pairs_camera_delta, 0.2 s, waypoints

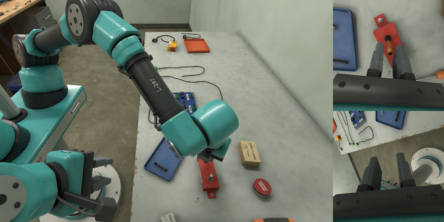R -136 124 377, 39 9 92, -6 100 -7, 30. L 127 128 556, 12 55 83, 86 37 -37, 19. Camera 565, 2 -72 -70

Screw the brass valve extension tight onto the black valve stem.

R: position x=+0 y=+0 z=+0 | L: position x=+4 y=+1 z=-1 rotation rx=+0.4 ry=-16.8 rz=-16.4
